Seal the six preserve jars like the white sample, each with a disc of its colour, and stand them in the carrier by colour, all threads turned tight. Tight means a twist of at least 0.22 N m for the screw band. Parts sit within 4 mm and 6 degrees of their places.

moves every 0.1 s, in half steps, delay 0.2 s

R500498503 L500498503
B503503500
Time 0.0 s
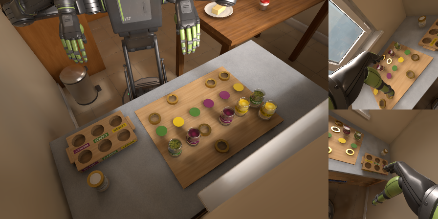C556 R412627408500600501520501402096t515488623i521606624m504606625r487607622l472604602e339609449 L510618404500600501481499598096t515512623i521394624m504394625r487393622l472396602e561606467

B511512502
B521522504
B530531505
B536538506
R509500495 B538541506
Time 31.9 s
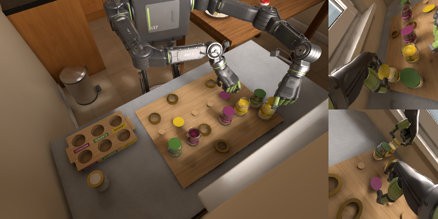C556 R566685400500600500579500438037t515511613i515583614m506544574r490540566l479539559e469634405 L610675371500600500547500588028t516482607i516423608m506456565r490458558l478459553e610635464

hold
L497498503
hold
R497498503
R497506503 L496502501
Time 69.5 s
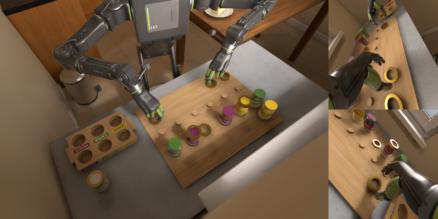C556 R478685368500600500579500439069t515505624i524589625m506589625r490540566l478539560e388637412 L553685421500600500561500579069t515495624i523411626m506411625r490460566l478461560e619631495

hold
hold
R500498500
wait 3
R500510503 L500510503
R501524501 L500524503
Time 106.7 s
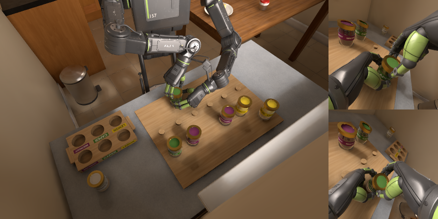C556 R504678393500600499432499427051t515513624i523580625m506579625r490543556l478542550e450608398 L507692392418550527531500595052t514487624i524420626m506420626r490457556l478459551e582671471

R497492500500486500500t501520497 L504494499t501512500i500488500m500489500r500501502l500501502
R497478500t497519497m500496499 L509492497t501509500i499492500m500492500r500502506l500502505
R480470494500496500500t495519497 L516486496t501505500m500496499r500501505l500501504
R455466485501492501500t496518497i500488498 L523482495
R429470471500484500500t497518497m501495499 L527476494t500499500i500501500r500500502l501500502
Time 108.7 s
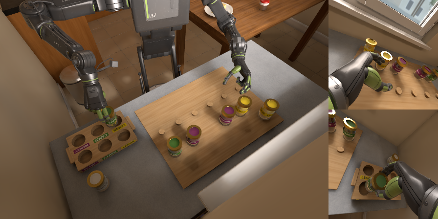C556 R425668356500600501529501404052t516513624i523582625m506580625r490543556l478542550e366603435 L579679397452550428417500556072t515497624i524410626m506410625r490460566l479461560e577678518

R469496488499494501500 L513520476501486501500
R489496497 L502512487500494500500
R497494503 L500504497500496500500
R500494503
hold
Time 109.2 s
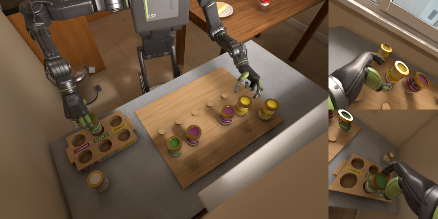C556 R414668350500600500537500407052t515513624i523581625m506580625r490543556l478542550e365604437 L587684391466550420408500539072t515497624i524410626m506410625r490460566l479461560e569684511

R503496503500498500500
L501500501
hold
hold
hold
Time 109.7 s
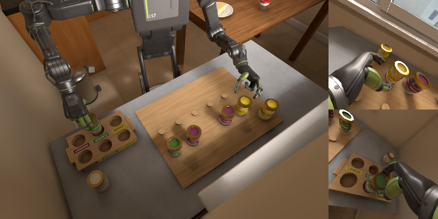C556 R413668351500600500538500407052t515513624i523581625m506580625r490543556l478542550e365604437 L587684391466550420408500539072t515497624i524410626m506410625r490460566l479461560e568684511

Rt500517498i500490499
R504494502 L503500503
R506494503 L506500503
hold
hold
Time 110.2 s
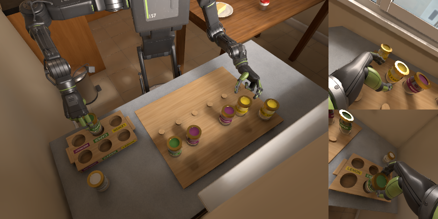C556 R414668351500600500538500407052t514513624i524581625m506580625r490543556l478542550e365604436 L588684391466550420408500539072t515497624i524410626m506410625r490460566l479461560e568684511

hold
R501504504 L496502496
R501514504 L492508486
R501522504 L487514474
R500524503 L485516467
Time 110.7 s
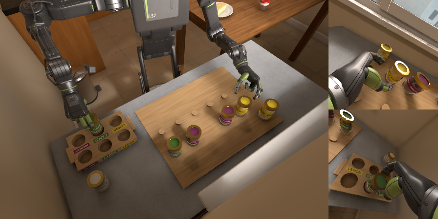C556 R414670351500600500538500407052t514513624i524581625m506580625r490543556l478542550e365605436 L587685390466550420408500539072t515497624i524410626m506410625r490460566l479461560e567684510

R501524501 L484518466
R503522503 L485518467
R503516503t502517498 L488518473
R501514504t502513498i499492499m500495499 L492514480t500493500i500505500m500506500
R501508504t501504500i500497500m500498500 L496508487t500487500i500511500m500512500
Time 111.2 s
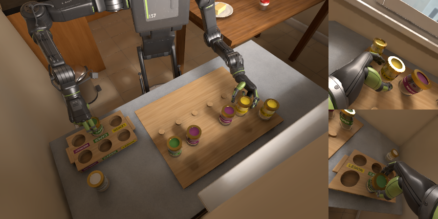C556 R414677351500600500538500407052t514513624i524581625m506580625r490543556l478542550e365606435 L583691380466550420408500539072t515497624i524410626m506410625r490460566l479461560e562686501

Rt500499500i500501500m500501500 L499504493t500488500i500511500m500512500
Rt500497500i500504500m500504500 L499500499t500489500i500511500m500511500
R501500501t500496500i500505500m500505500 Lt500497500i500499500m500500499l500500499
R501500501t500493500i500507500m500507500r500500503l501498504 Lt501491499i499501499m500502499r500500498l500500498
R500496503i500504500r500499504l500499503 Lt501484498i499504499m500505498r500500497l500500497
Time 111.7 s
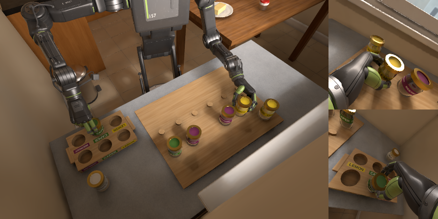C556 R414679351500600500538500407059t514510624i524585625m506583625r490543556l478542550e366606435 L582692378466550420408500539053t515488625i524420626m507420626r490460566l479461560e561687499

R500482503t501497500r500498507l501498505 Lt501486498i499506499m500507499r500500497l501500497
R505468506500498500500r500499503l500499503 L501498501t501484498i500509500m499510499r500500497
R526462513500486500500r500500502 L498488504500502500500r500500497l501499497
R549464523500470500500r500500502l500500502 L490476510500506500500i499509499r500500497
R574470535500448500500e507488490 L460470519500520500500m500509498r500500497l500500498
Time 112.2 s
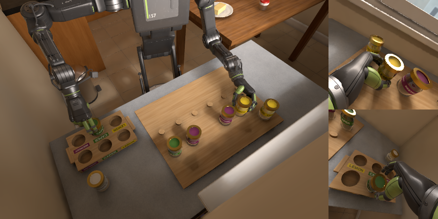C556 R416674352500600500542500409069t515505624i524589625m506588625r490541562l478539556e365606436 L581692378466550421408500539052t514486624i524419626m506419625r490460561l480461555e561687499

R588476544500430500500r500500502e515486478 L427474528500534500500r500499497l500500498e551482534
R589480545499422501500r500500502l501500502 L402480527497552500500e578466533
R585486541500422500500 L388484524497566500500e604448514
R580490538501422501500 L381492519500576500500r499499499l500499499
R575490536500420500500r500499501 L379494518500580500500
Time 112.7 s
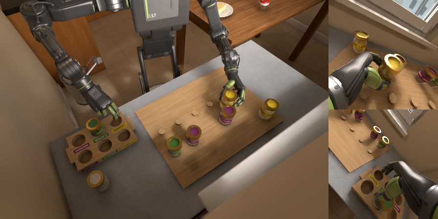C556 R438668362500600500587500451069t515504624i524589625m506588625r490541565l479539559e369603429 L559686384439550439429500571052t514486624i523420625m506420625r491459558l479460552e578680505

R568492532501426499500 L391498515500576500500
R561494530501432499500 L401502514500570500500i500507499r500499499l500499499
R560494531500430500500e554500449 L398504511500568500500e511474413
R563492534500426500500e565496447 L385506512500568500500
R567492533500424500500 L384508514499562501500
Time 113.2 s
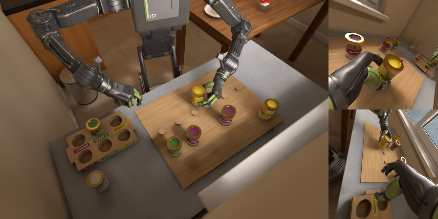C556 R457667371500600500598500520069t515504624i524589625m506588625r490540566l479539559e382604416 L527688389414551493491499600052t514486624i523420625m506420625r490458556l478459551e597664486

R568494535500422500500 L402514513497546500500
R571494535500422500500 L432514509497528500500
R577494538500420500500e602502453 L460516507499516501500
R579492540500422500500e609498461 L484510504t503483498r500499500
R584494542499422501500e617496469 L496508504
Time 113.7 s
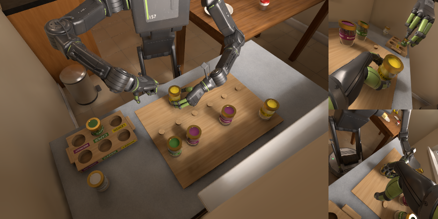C556 R476665380500600500558500582069t515504624i524589625m506588625r490540566l479539559e406605402 L504692393417550525529500596052t515487624i524420625m506420625r490458556l478459551e585669472

R587496542499426501500e627502477
R591494544500430500500e629502488
R575498536500446500500e606500499
R549498525500468500500 Lt499483498i499508500
R525498515500486500500
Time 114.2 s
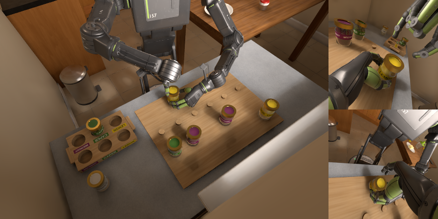C556 R499664391500600500495500600069t515504624i524589625m506588625r490540566l479539559e438605397 L504693393417549525530501595052t517486625i524419625m506420625r490457556l478459551e584669471

R507500507499496499500
L497506503
Lt498484497
R497498500500500500500
hold
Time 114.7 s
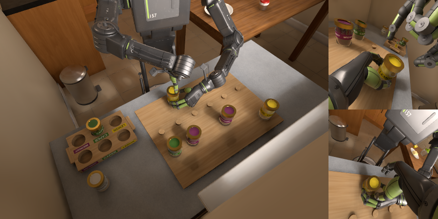C556 R503665393500600500488500599069t515504624i524589625m506588625r490540566l479539559e442605397 L504693393417549525530501596052t517486624i524419626m506420625r490457556l478459551e584669471

R499498501
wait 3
R496498501 Lt497483498m500508499
R493500501
hold
hold
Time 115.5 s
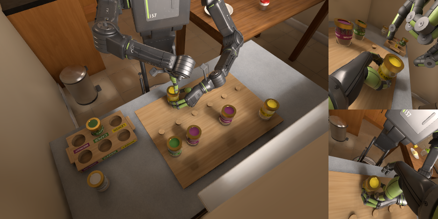C556 R503665393500600500488500599069t515504624i524589625m506588625r490540566l479539559e442605397 L504693393417549525529501596052t516486624i524419626m507420625r490457556l478459551e584670471

hold
R496512501
R493526501
R490536501
R491538503
R494534503
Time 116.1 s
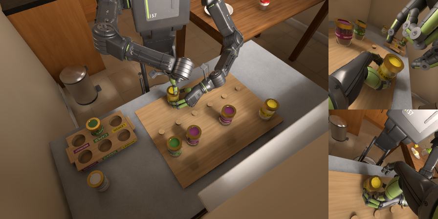C556 R502669393500600500488500599069t515504624i524589625m506588625r490540566l479539559e441608397 L504693393417549525529501596052t516486624i524419626m507420625r490457556l478459551e584669471

R496528501t500506500i500494500m500494500
R497520503t500512500i500488500m500488500
R499512501t500512500i500488500m500488500e506504500
Rt500499500i499500500m500500499e506496500 Lt496484497
Rt500504500i499499500m500499499r500500499l500500499
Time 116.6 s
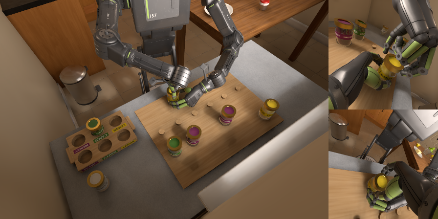C556 R501677393500600500488500599055t515512624i524582625m506582626r490540566l479539559e442612397 L504692393417549525529501596052t516486624i524419626m507420625r490457556l478459551e584670471

Rt500511499i499496500m500496499r500500497l500500497
Rt501514499i499493500m500493499
Rr500500497l501500497
R499500501500508500500t501514498i499489499m500489498r500500497
R497500500500544500500r500500497l501501498
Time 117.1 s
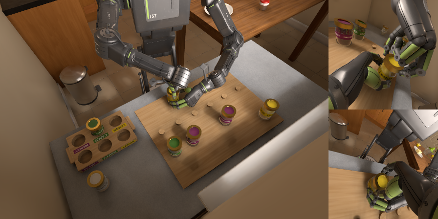C556 R501677393500600500488500599053t515514624i524582626m506582625r490540563l479539557e442612397 L504692393417549525529501596052t516486624i524419626m507420625r490457556l478459551e584670471

R497500500499580499500r500500497l500500498e428500497
R496500498499598499500t500515498i499491499m500491499r500500497l500500498
R497500497499602499500e409490506
R497500497500604497500r499501498l500501498
R497500497500602497500e419472516
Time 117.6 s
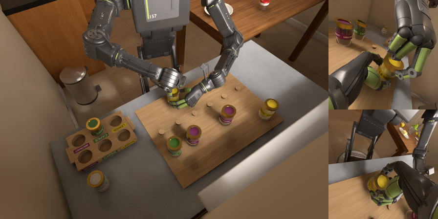C556 R501677393499600500546500589053t515514624i524581625m506582625r491540559l479540553e424611397 L504692393417549525529501596052t515486624i524419626m507420625r490457556l478459551e584670471

R497500497499592499500
R500500497499584499500r500501499l500501499e464442515
R500500497499570499500
R499498499500546500500
R499498499500530500500r500502499
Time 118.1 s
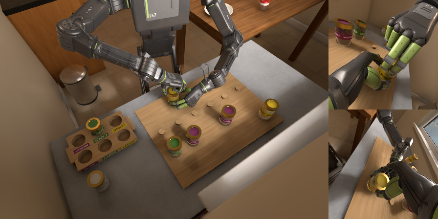C556 R501678393500600500598500522053t516513624i524581625m507581625r490541557l478541551e411598401 L504692393417549525529501596052t515486624i524419626m507419625r490457556l478459551e584670471

R500498497499524499500
R499498499499522499500
R500498500500522500500e537442507
R500500497500524500500
R501500499500524500500e565426516
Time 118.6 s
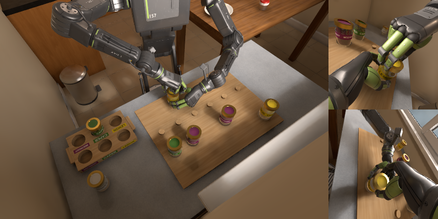C556 R501678393500600500600500495053t516513624i524581625m506581625r490543556l478541551e415586402 L504692393417549525529501596052t515486624i524419626m507419625r490457556l478459551e584669471

R498500504501520501500 L498506504501500499500
R498500504501528501500e456548489
R497500500500548500500e420606479
R492500494497562500500
R494500497497572500500t502517498
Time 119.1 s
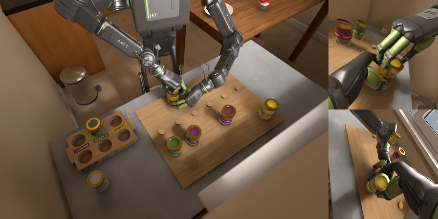C556 R501678393499600502595501470053t514512624i524580625m506580625r490543556l478541551e414588402 L504692393417549526530500595052t515486624i524419626m507419625r490457556l478459551e584669471

R497500497497586500500e522546485
R497500497500598500500 L501508504
R497500500500602500500e576524481
R497500500499602501500
R497500500500602503500e595518490 Lt498485499m500510498
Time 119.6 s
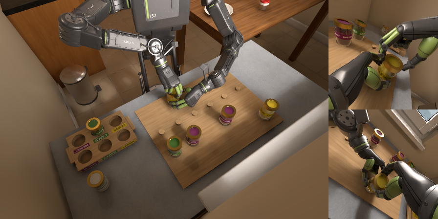C556 R501678393501600501546501411053t516512624i524580625m506580625r490543556l478541551e421601398 L503692393417549526530500596052t515485624i524419626m507419626r490457556l478459551e584669471

R497500500501602501500e593512497
R497500500500600503500
R496500501500602503500e576530505
R496500501501602501500e565520508 Le501502504
R497500503501594501500t500511499i500496500m500496499e556498510
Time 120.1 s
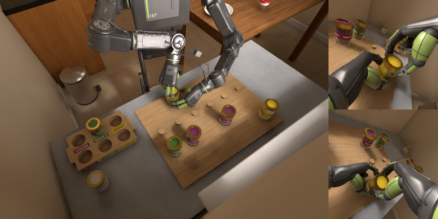C556 R501678393500600500453500412053t515511624i524579625m506579625r490543556l478541551e444607397 L504692393417549526530500595052t515485624i524419626m507419625r490457556l478459551e584669471

R497500503501570501500t500503500i500499500m500499500e542482510
R497500503500544500500t500498500i500501500m500501500e527476508
R497500503500522500500t501497500i500504500m500503500
Rt501494500i500508500m500507500r500500501l500500501
Rt501494500m500508500r500498504l500499503
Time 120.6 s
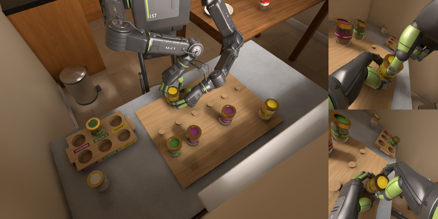C556 R501678393500600500409500459056t514509624i524580625m506581625r490543556l478541551e454604399 L504692393417549526530500595052t515485624i524419626m507419625r490457556l478459551e584669471

Rt500497500m500505500r500499503
R499498501500486500500t500501500r500498506l501498505 Lt498480496i499512498m499513497
R499498501500448500500t500501500l500500503 Lt500469492i498518497m499518495
R497496500500412500500t500501500r500500504l500500503e466464496 Lt500468492
R497496500499400499500r500500502l500500502 Lm499518495
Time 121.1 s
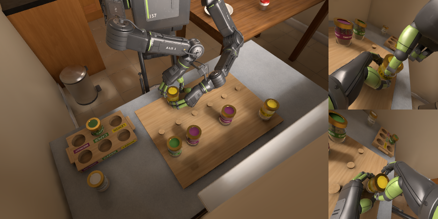C556 R501678393500600500413500451068t515505624i524588625m506588625r490540562l479540556e452603399 L504692393417549526530500595051t516485624i524419626m507419625r490457556l478459551e584669471

R499498501499398499500r500500502
R499498501500398500500r500500502l500500501e431468497
R499496501500398500500l500500501
R499496501500396500500e416474505
R499498501500398500500
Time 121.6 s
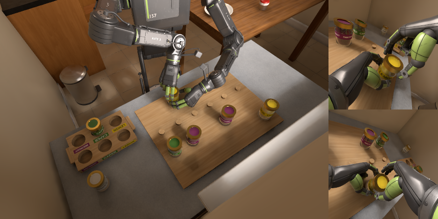C556 R501678393500600500490500401068t515505624i524588625m506588625r490540566l478540558e436594398 L504692393417549526530500595051t516485624i524419626m507419625r490457556l478459551e584669471

R499498501499398499500e416482513
R499498499499400499500l501499501
R500498500501406499500e463462519
R500498500501414499500
R501496499501440499500
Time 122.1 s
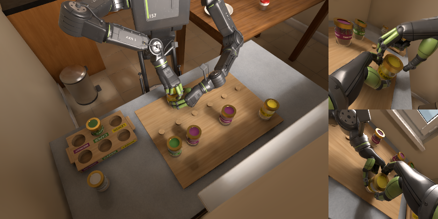C556 R501678393499600500577501436068t515505624i524588625m506588625r490541566l479539560e418586402 L503692393417549526530500596051t516485624i524419626m507419625r490457556l478459551e584669471

R501496499500470497500
R500498500499484499500e518482505
R499498501500486500500e524480505
R499498501501484501500e524480505
R499500501501484501500e523484503
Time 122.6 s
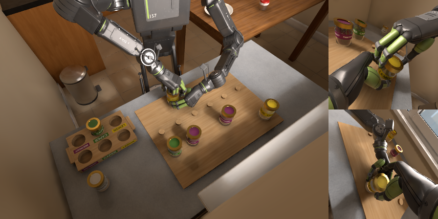C556 R501678393500600500596500473068t515505624i524588625m506588625r490541566l479539560e423577405 L503692393417549526530500595051t516485624i524419626m507419625r490457556l478459551e584669471

R503498500499486499500e500506497
R504498499497486497500e459546486
R497500503500484500500e437572483 L498506504
R493498501500484500500
R496498501500484500500
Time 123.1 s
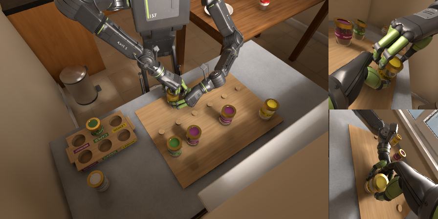C556 R501678392500600500599500487068t515505624i524588625m506588625r490541566l479539560e418583403 L504692393417549526530500596050t516485624i524419626m507419625r490457556l478459551e584669471

R500498503499484501500
R500498503499480501500e475554494
R499498501500460500500e468590492
R496500501500440500500e479608492
R497500500500428500500e506602492 Le500504500
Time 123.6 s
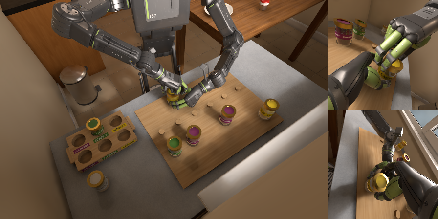C556 R501678393499600500600501506068t515505624i524588625m506588625r490541566l479539560e410599401 L504692393417549526530500596050t516485624i524419625m507419625r490457556l478459551e584670471

R499498501500414500500
R500498503500402500500
R501500504500398500500
R501498504499398501500e599506486
R500498503499396501500
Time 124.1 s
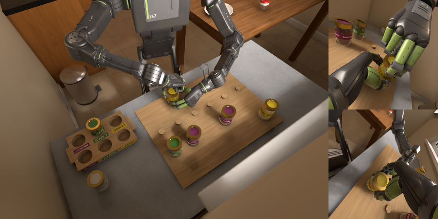C556 R501678393500600501566499575068t515505624i524588625m506588625r490541566l479539560e421617398 L503692393417550526530500596051t516485624i524419625m507420625r490457556l478459551e584670471

R499498501499404501500t500508500i500493500m500493500
R500500503499432501500t500513500i500488500m500488500e569494501
R499498501497462503500t500512500i500488500m500488500
Rt500504500i499499500m500499500l500500499
R496498498497496500500t501517498i499494499m500495498r500500497l500500498
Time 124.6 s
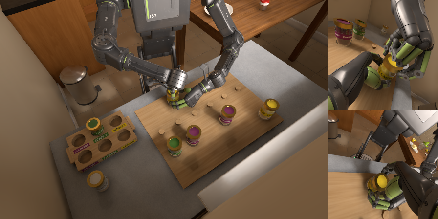C556 R501678393501600501492499600054t515512624i524581625m506581625r490541566l479539560e440616397 L504692393417549526530500596051t516485624i524419625m507419625r490457556l478459551e584670471

Rt502530494i498487498m500489496l501500497
Rt502532493i499484498m500486496r500500497
R499498501500510500500t503533492i499481497m500483496r500500497l501500497
R499498501500548500500i499480497
R497498500500584500500i498481497r500500497l500500498e425500499
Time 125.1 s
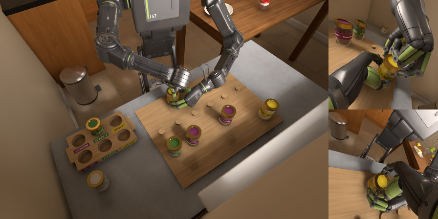C556 R501678393500600500489500599052t515514624i524581625m506581625r490540563l479539557e440616397 L503692393417549526530500596050t516485624i524419625m507419625r490457556l478459551e584670471

R497498500500602500500m499483496r500500497l500500498
R497498500500604500500
R497498500499604499500r499501497l500501498e406490514
R499498499499602499500
R499498499500592497500e437466515
